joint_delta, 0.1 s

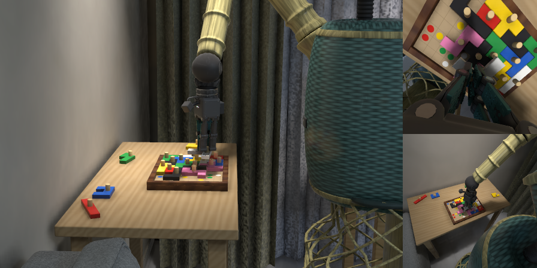R joints 146 15 36 136 -58 -37 54, 482 -52 94, 0 -1 -100, 39 -92 1, 6. Torso joints 497. Camera 406 1597 502, 5 -97 -22, -100 -5 0

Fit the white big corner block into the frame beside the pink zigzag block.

R500451539509520527554495
